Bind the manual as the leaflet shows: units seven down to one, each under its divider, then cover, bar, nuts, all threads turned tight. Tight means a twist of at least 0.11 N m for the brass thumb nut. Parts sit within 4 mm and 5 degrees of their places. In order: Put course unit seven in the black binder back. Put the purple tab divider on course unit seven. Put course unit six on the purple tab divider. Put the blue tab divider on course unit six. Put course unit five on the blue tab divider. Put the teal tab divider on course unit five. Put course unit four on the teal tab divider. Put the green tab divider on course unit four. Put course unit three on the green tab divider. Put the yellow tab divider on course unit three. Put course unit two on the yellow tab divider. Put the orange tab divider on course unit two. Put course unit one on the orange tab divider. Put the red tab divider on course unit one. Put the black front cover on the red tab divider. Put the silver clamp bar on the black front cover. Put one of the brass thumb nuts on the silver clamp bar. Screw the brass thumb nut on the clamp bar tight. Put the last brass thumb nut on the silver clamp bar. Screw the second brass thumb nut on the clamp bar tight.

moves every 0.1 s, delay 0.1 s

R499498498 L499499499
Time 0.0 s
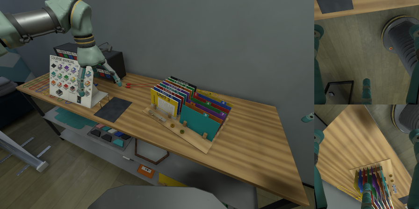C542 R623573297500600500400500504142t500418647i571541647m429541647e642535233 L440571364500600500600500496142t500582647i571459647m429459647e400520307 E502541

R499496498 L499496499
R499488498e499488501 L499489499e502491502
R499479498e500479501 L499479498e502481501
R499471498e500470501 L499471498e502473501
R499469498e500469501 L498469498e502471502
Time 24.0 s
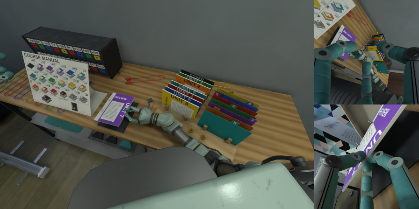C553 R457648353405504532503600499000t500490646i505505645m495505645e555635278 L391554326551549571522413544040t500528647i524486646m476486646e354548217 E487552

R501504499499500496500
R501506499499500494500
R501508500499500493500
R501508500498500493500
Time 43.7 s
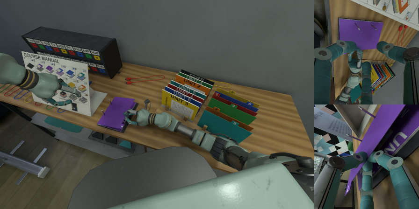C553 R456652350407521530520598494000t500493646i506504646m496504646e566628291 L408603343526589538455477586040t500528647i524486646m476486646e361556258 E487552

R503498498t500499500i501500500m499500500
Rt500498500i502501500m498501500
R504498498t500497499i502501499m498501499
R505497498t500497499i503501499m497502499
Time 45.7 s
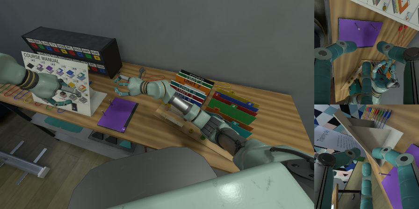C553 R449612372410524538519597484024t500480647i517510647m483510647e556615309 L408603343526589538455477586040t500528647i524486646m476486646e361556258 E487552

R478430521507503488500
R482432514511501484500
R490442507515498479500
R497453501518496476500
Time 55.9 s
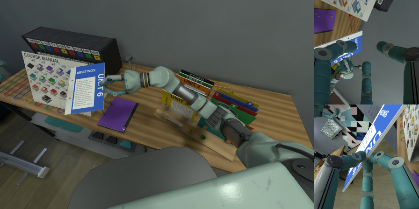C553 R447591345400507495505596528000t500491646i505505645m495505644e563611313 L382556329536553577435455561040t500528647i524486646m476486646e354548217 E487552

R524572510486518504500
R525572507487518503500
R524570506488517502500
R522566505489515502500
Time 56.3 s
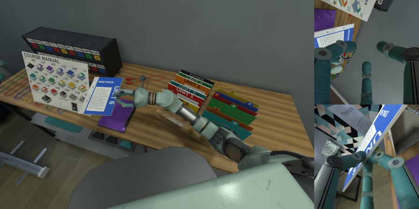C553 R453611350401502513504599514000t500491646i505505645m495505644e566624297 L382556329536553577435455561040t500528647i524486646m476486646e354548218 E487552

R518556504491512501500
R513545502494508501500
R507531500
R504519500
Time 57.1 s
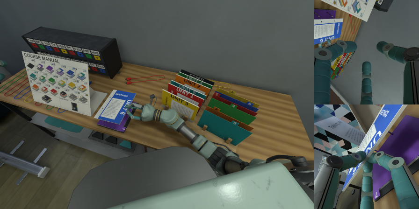C553 R461639352405503530503600500000t500491646i505505645m495506644e564633281 L382556329536553577435455561040t500528647i524486646m476486646e354548218 E487552

hold
hold
hold
L503498499
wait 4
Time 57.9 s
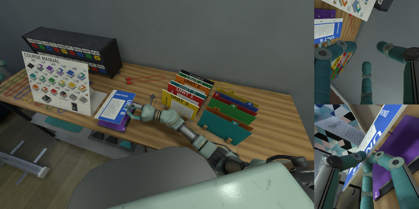C553 R461639352405503530503600499000t500491646i505505645m495505644e564633281 L382556329536553577435455561040t500528647i524486646m476486646e354548218 E487552

R498502501500501501500
R494506502
R491510503
R491511503
R494510502501500501500
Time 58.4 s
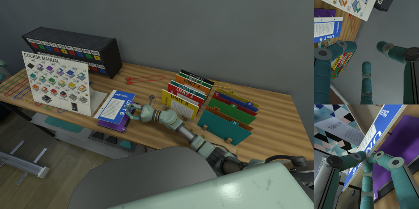C553 R459641353405503531502600499000t500491646i505505645m495506644e561633281 L382556329536553577435455561040t500528647i524486646m476486646e354548218 E487552

R499508501
R501506500
R502503500
R500501500
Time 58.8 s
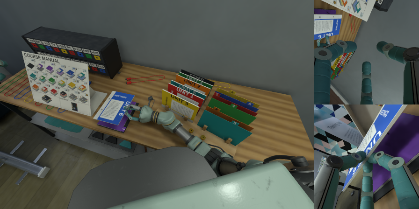C553 R458644354405502531502600500000t500491646i505505645m495505644e558634281 L382556329536553577435455561040t500528647i524486646m476486646e354548218 E487552

R499500500
R499500499
R499500498
R500500497m531479468
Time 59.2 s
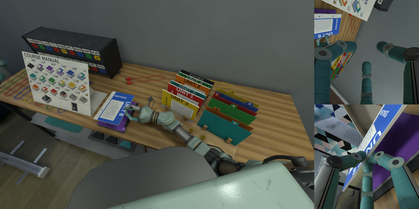C553 R457645354405502531502600500000t500491646i505505645m495505644e557634281 L382556329536553577435455561040t500528647i524486646m476486646e354548218 E487552

R502500497
R503500498
R503500500
R502502500 L502498499
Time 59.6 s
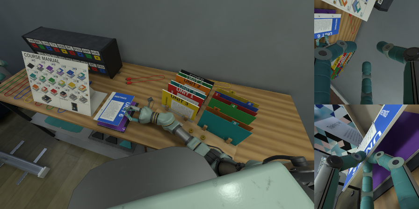C553 R457646353405502531502600500000t500491646i505505645m495505644e557634280 L382556329536553577435455561040t500528647i524486646m476486646e354548218 E487552

R501504500
hold
hold
R501499500
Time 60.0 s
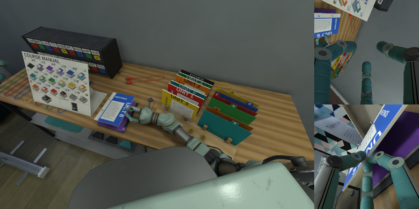C553 R458647354405502531502600500000t500491646i505505645m495505644e556634280 L383556329536553577435455561040t500528647i524486646m476486646e354548218 E487552

R501499500
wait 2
R501499499500500500500
R501500499499500499500
R501502499499500497500
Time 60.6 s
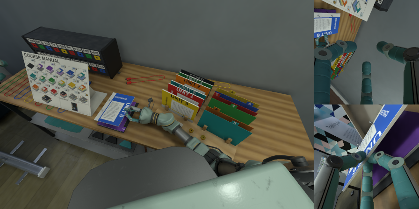C553 R457647354405502531502600500000t500491646i505505645m495505644e556634280 L383556329536553577435455561040t500528647i524486646m476486646e354548218 E487552

R501503500499500496500
R500504499499500494500
R500505500498500494500
R500505499498500494500
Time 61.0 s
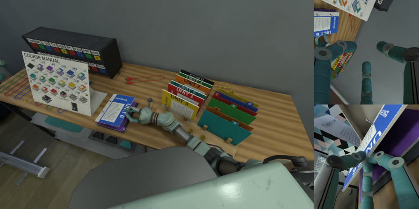C553 R457649354405507531507600498000t500491646i505505645m495505644e557634281 L383556329536553577435455561040t500528647i524486646m476486646e354548218 E487552

R501505500498500494500
R500504499499500495500
R501502500499500496500
hold
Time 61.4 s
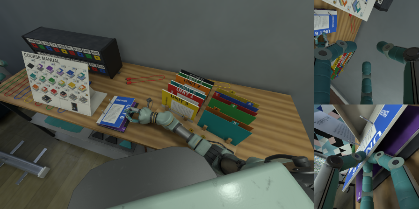C553 R457652354406514531514599496000t500491646i505506645m495505644e560632284 L382556329536553577435455561040t500528647i524486646m476486646e354548218 E487552

hold
R501498499
hold
hold
Rt500524485i475483478m525483478
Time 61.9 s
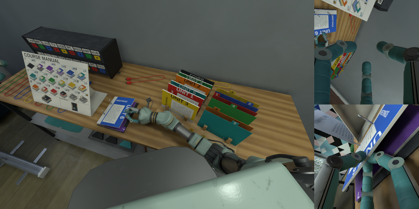C553 R457652354406516531515599496000t500491646i505506645m495505644e561632285 L383556329536553577435455561040t500528647i524486646m476486646e354548218 E487552

R502498499t500509496i491494494m510494494
Rt500499500i501500500m499500500
R503498498t500498500i502501500m498501500
R504498498t500497499i502501499m497501499
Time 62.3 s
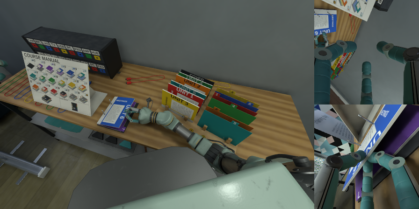C553 R457652354406516531515599496003t500489647i506507646m494506645e561632285 L383556329536553577435455561040t500528647i524486646m476486646e354548218 E487552

R505498498t500497499i503502499m497501499
R510497497t500492499i509504500m492503500
R514495495t500493500i511503501m490504502
R519491493i508502501m489503502
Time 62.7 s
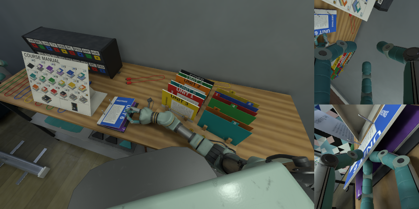C553 R459651353406516531515599496015t500483646i512509645m488509645e562632285 L383556329536553577435455561040t500528647i524486646m476486646e354548218 E487552

R522486492i503500501m491502502
R520479493i501499501m497500501e523497497
R517475494m502499500
R511475496
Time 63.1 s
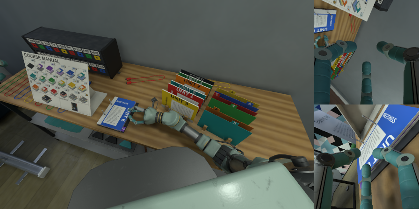C553 R465647351406516531515599496026t500480646i517510646m479511647e569631283 L382556329536553577435455561040t500528647i524486646m476486646e354548218 E487552

R507479497
R504486498
R502491499
hold
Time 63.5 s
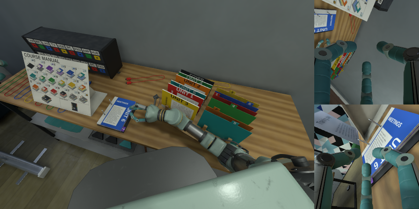C553 R467641351406516531515599496024t500480646i518510647m482510646e573630284 L382556329536553577435455561040t500528647i524486646m476486646e354548218 E487552

hold
hold
hold
R506493499498502500500t500501500i497498499m502499499 L503502500499500501500
R512485499496504499500t500507498i490495496m509495496 L505505501498501501500
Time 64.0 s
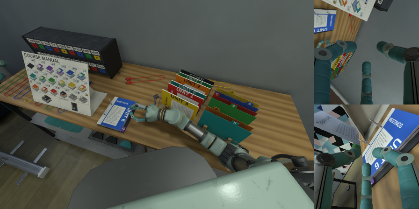C553 R467641351406516531515599496024t500480646i518510647m482510646e574630284 L382556329536553577435455561040t500528647i524486646m476486646e354548218 E487552

R523473499492506497500t500502499i496498498m504498498 L507508502497501502500
R532462499489509496500t500499501i502501501m499501501 L508509503497501502500
R542454500485512495500 L511514504496501503500
R549449501482515494500e515496495 L514519506494502503500e500501516
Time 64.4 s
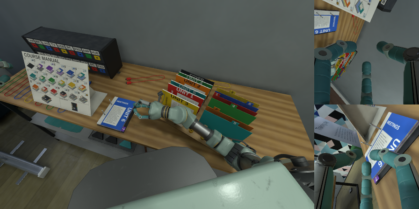C553 R474633351409521535517597486018t500482646i514508645m486508645e579628284 L384559330536556575437455563040t500528647i524486646m476486646e354549220 E487552

R555448502479517493500e523490500 L516524507492502504500
R560450503478519493500e527483509 L517525509492502504500
R564454502477519492500 L518527509491502505500
R565458502476520492500 L520529510491503505500
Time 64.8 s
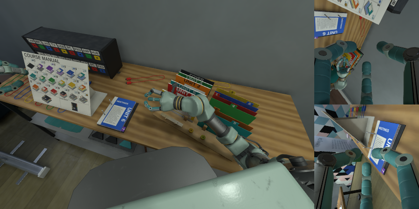C552 R491618352418537544520590462022t500481647i516509647m484509646e587625283 L388567333535563570440458568040t500528647i524486646m476486646e354549225 E487552

R566461501475520492500 L520530510490503505500
R566465501475520492500 L520531510490503505500
R567468501475520492500 L520531510490503505500
R567471501475520492500 L520532510490503506500
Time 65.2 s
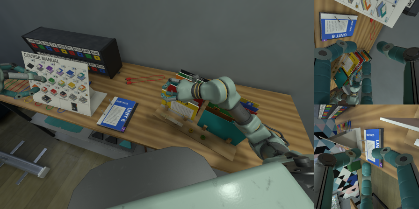C553 R512606352433556548515575435022t500481647i516509647m484509646e599614290 L394577336534572561444463574040t500528647i524486646m476486646e354551233 E487552

R567474501475520491500 L520532510490503506500
R567478502475520491500 L520531510490503506500
R567481502475520491500 L519530509490503505500
R567484502475520492500 L518528509491502505500
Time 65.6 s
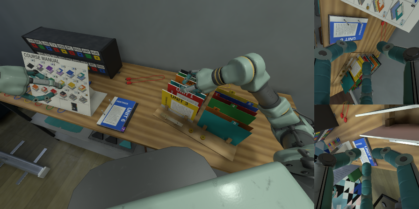C553 R534599353449574544505553415022t500481647i516509647m484510646e611597296 L400588339531580552449468580040t500528647i524486646m476486646e356553243 E487552

R567487502475520492500e524456501 L517527508491502504500
R567491502475519492500 L517526508492502504500
R566495502475519492500 L514522507493502504500
R566498503475520491500 L511517505495502503500
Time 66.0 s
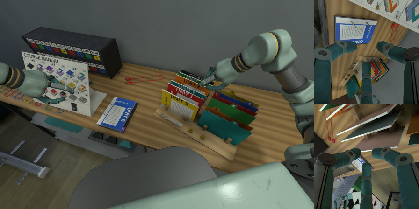C553 R555596353464588530488528405022t500481647i516509647m484510646e620582296 L405597342528586543453474584040t500528647i524486646m476486646e358554252 E487552

R566502503475520491500 L508513504496501503500
R567506503475520491500 L507510502497501502500
R566513502475520491500 L505507501
R565519502476519492500
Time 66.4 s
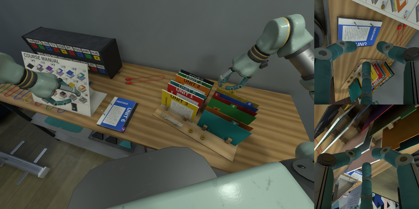C553 R574597354476596513471506404022t500481647i516509647m484510646e625570294 L408602343526588539454476586040t500528647i524486646m476486646e360556257 E487552

R562526502477518492500 L500501500499500500500
R556529502479517493500e497487509
R546526502483514493500e495489511 L500499499
R534520501488510495500e495491511
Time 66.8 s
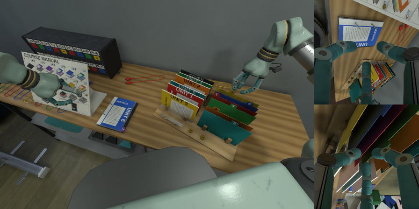C553 R596606354485598489450483415022t500481647i516509647m484510646e626564295 L408603343526589537455477586040t500528647i524486646m476486646e361556259 E487552

R520512500493506496500
hold
R503501498
hold
